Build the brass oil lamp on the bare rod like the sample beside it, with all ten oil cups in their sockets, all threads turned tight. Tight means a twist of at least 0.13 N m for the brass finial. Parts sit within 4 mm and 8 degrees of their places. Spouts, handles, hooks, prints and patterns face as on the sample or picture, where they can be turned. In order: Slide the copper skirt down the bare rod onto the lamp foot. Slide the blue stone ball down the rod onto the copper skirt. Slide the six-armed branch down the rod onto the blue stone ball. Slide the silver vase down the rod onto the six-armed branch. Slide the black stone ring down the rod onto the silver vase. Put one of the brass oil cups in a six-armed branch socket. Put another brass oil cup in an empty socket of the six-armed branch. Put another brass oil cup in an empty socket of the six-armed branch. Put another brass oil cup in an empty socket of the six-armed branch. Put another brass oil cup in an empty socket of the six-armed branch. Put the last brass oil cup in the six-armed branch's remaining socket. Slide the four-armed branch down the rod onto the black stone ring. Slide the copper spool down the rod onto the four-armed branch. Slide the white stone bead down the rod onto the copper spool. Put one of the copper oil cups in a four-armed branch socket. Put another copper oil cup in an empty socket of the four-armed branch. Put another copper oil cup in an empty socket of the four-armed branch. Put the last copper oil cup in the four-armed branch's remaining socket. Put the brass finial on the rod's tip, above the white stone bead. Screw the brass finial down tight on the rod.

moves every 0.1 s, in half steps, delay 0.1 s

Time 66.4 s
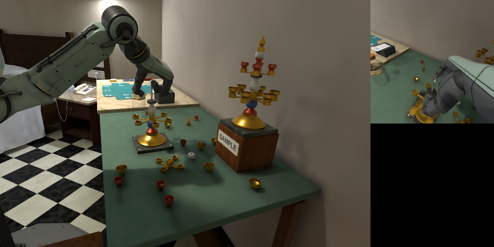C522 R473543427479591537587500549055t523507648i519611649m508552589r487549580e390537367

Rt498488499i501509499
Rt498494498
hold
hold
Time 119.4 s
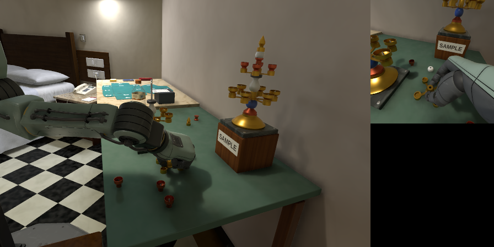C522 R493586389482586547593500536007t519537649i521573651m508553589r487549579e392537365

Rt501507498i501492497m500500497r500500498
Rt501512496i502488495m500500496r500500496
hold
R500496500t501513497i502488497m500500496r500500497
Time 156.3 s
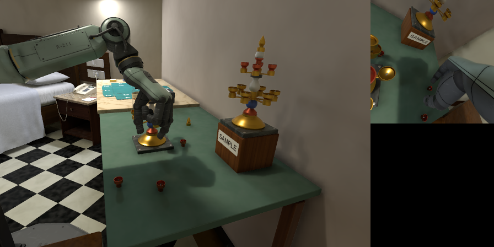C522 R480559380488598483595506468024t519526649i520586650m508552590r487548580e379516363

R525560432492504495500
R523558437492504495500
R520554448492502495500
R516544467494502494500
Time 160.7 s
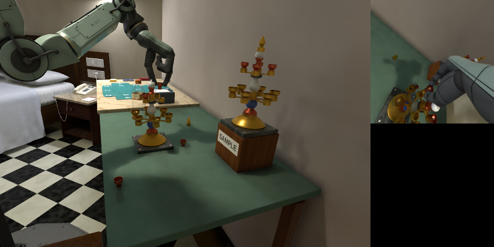C522 R478535436504596474599500515008t520536649i521572650m508554576r486551567e399515381

R493514497
R499504498501498502500
hold
hold
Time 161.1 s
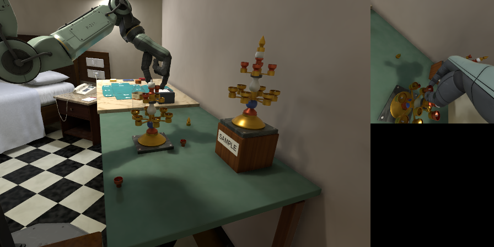C522 R477537436504597474599500516008t520536649i521572650m508554576r486551567e397515379

R501508497
R501514497501500497500
R502516499
R500514500
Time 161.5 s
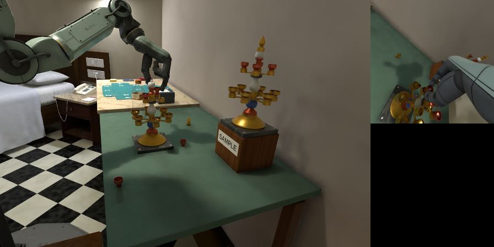C522 R477539435505597475599499516008t520536649i521572650m508554576r486551567e396515378

R500508500
hold
hold
Rt501505499i501495499
Rt499500500i500499500
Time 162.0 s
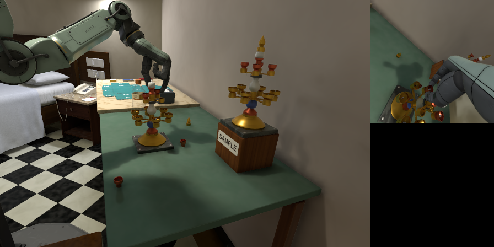C522 R477540435505597475599499516008t520536649i521572650m508554576r486551567e396516377

Rt500499500i500501500
hold
Rt501499500i500501500
hold
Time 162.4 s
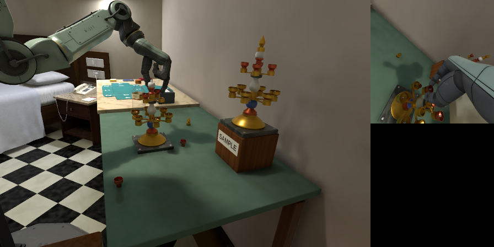C522 R477540435505597475599499516011t520534649i521574651m508554576r486551567e396516377

Rt500495500i499505500m500500501r500500501
Rt500494500i499508499m500501504r500498506
Rt500496500m500500506r501497508
Rt500499500m499498509r501498508
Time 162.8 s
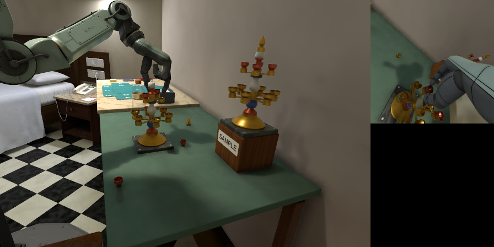C522 R477540435505597475599499516020t520529649i520581650m508554580r486549573e396516377

R500500500t500502500r500499506
Rm500500503r500500504
Rm500500503
Ri500499500r500500501
Rm500500503
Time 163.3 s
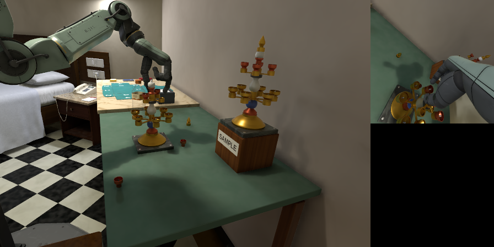C522 R477540435505597475599499516018t520530649i520582650m508552587r487548579e396516377

hold
hold
R499488503t499496500i499504500m500500501
R500478504503496501500
R509474507507490503500
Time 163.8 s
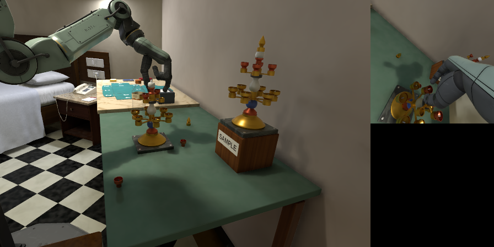C522 R477538436505597476598499518022t519528649i520585650m508552590r486548579e396515378

R518476508508486505500
R538482505509482504500
R557492498510478506500
R569510487513476506500
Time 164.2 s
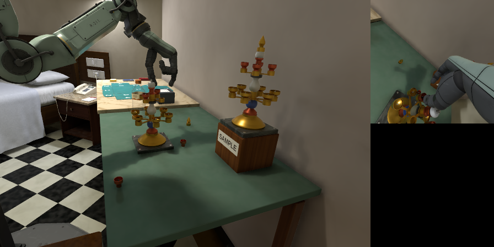C522 R483534437505598482596501529023t519526649i520586650m508552590r486548579e399515379

R572530476515472505500
R563550465515470505500
R552562458516470507500
R540574458517470509500
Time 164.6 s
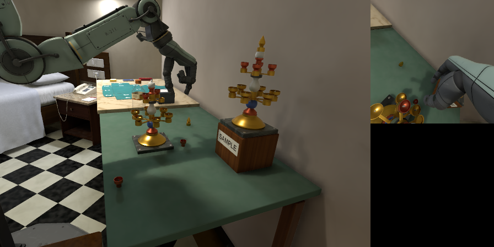C522 R498542432502600492587502549023t519526649i520586650m508552590r486548579e404515377

R532582460517470509500
R521590464516468507500
R512594470514468508500
R500592477513472511500
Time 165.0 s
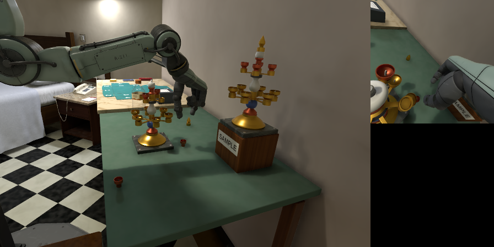C522 R504563424494600505570501571023t519526649i520586650m508552590r486548579e408514372

R494584485511476510500
R492566491509482507500
R495542496505488504500
R496520498502494503500
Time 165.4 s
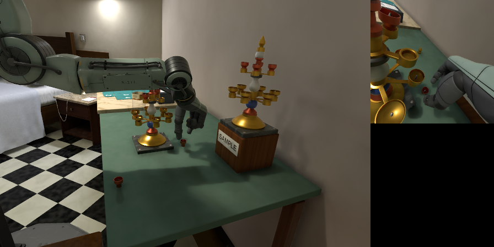C522 R503577422487599510560500580023t519526649i520586650m508552590r486548579e412513372

hold
hold
R501512506t500504500i500498500
R503524512t500507500i500495500
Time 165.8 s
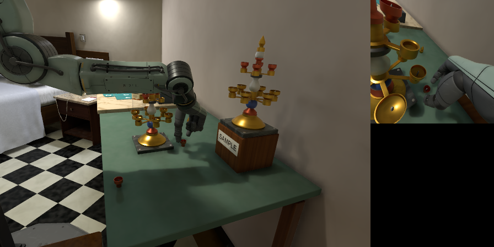C522 R503579422486598510559500581022t519527649i520585650m508552590r486548579e414513372

R501528513
R500524507t500505500i500495500
R499514503t500505500i501495500
R500504500i501495500
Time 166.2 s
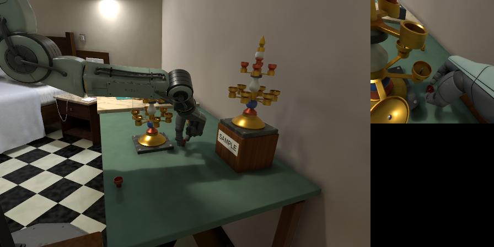C522 R503584424486598510559500581012t519535649i520579650m508552590r486548579e415513373

Rt500505500i501495500
Rt500505500i500495500
Rt500501500i500499500
Rt500504498i500496498m500500499
Rt501508497i501492497m500500496r500500497
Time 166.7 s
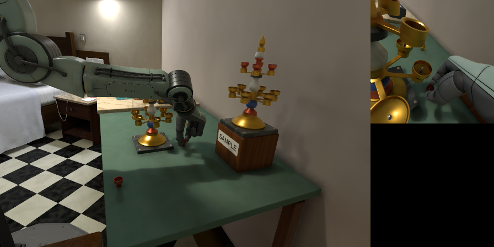C522 R503584424486598510559500581007t519538649i521576651m508552590r486548579e415513373

Rt501510497i501490497r500500496
R500498500m500500496
R499484498m500500496r500500497
R499464498m500500496r500500497
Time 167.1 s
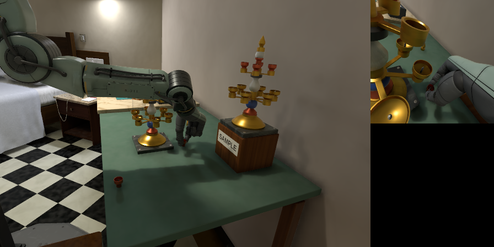C522 R503584424486598510559500581006t519538648i521575650m508552586r486548576e415513373

R495438496m500500496r500501497
R493418492m500500496r500501497
R490406492
R487400494500500500500m500500497r500501497
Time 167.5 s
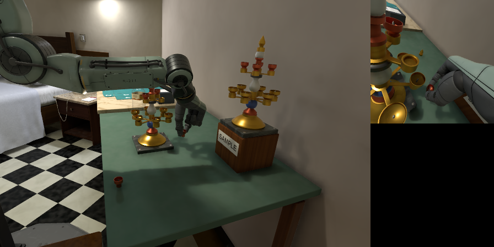C522 R502571423486599510559500581006t519538648i521575650m508553580r486549572e412513372

R481398495
R473402498m500501497r500501498
R459408501
R446416504m500501499r500502498
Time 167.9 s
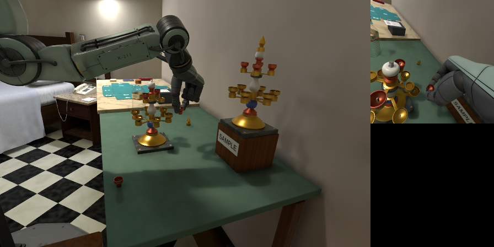C522 R497547422487599510559499581006t519538648i521575650m508553576r486550569e408514371

R442438504
R446462504
R460488503
R476506503
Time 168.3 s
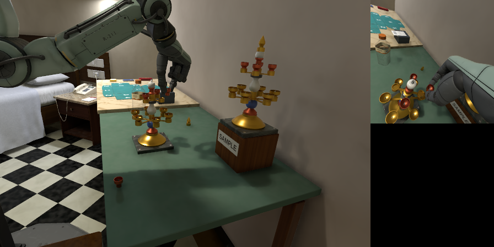C522 R485535422487599510559499581007t519538648i521575650m508554576r486552567e402515370

R489510502
R498504501501498502500
hold
hold
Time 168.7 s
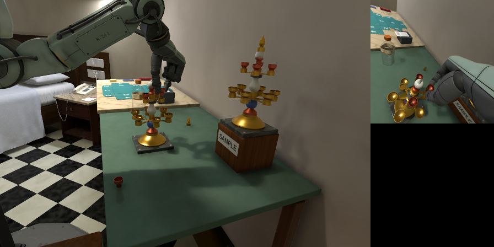C522 R483537423486599510558500581007t519538648i521575650m508554576r486552567e401516370

R499508498
R498514497
R498516497
R499514498
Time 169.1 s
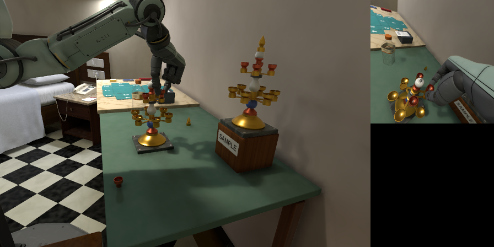C522 R482539422486598510558500581007t519538648i521575650m508554576r486552567e400516370

R499510498
hold
R500500500
hold
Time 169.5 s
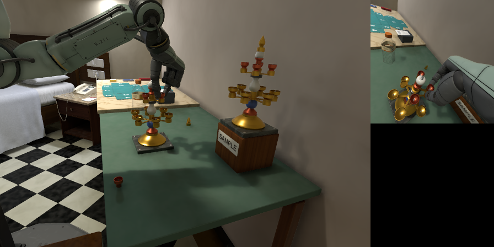C522 R482540422486598510558500581007t519538648i521575650m508554576r486552567e399516369

Rt501507498i501494498
Rt500502499i500498499
Rt500499500i500501500
hold
Rt500499500i500501500
Rt500499500
Rt500497500i499503500
Rt500496500i499504500
Rt500495500m500499503r500499503
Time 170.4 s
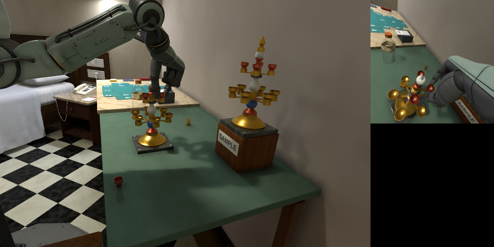C522 R482540422486598510558500581013t519534648i520579650m508554576r486552567e399516369

Rm500499508r500498506
Rm500498509r500499506
Rm500500507r500499507
Rm499500506r500499506
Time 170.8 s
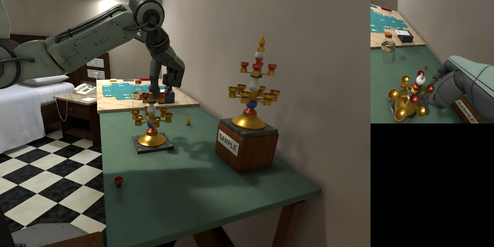C522 R482540422486598510558500581016t519531648i520581650m509552585r486550574e399516369

Rm499500503r500498505
Rm500500503
R500498500t501497500i500503500
R505490497t500495500i499505500m500501501r500500501
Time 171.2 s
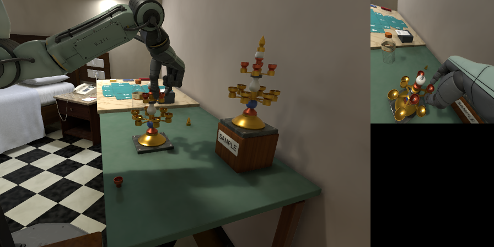C522 R482540422486598510558500581017t519530648i520582650m508552589r486548579e399516369

R510484494499496498500t500496500
R515488486498492497500
R519496477497490495500
R514506461496488493500
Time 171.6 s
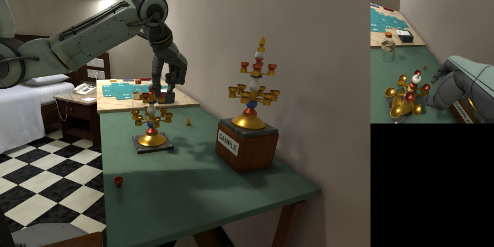C522 R485538420488599509555499583024t519527648i519586650m508553589r486548580e402515370

R504516444493484492500
R489524427494478490500
R479530417494476490500
R469538413493476488500
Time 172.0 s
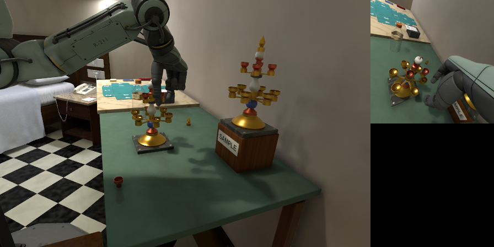C522 R485543403495600503541499591024t519527648i519586650m508553589r486548580e399516367

R464544417493474488500
R462548420494472485500
R459554424494472485500
R454560427495472487500
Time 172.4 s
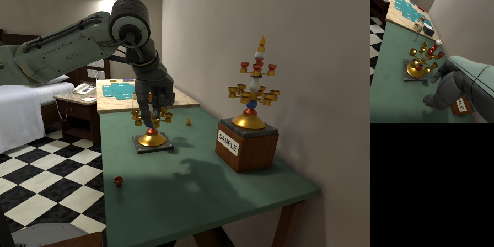C522 R477554385506600500521499598024t519527648i519586650m508553589r486548580e389516366

R452560431496472486500
R451562434496474486500
R450564436496474486500
R452562443497474488500
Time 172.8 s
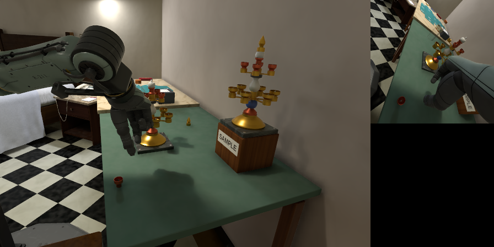C522 R467567370518598501501499600024t519527648i519586650m508553589r486548580e381516369

R458558448497476488500
R471548464498480489500
R484532481499486494500
R493516492496492498500
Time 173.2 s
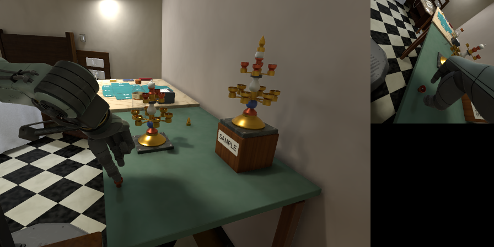C522 R461577362526597505485499599024t519527648i519586650m508553589r486548580e380516371

hold
hold
R500500500
R500502500t500502500i500499500
R499512505t500505500i500496500
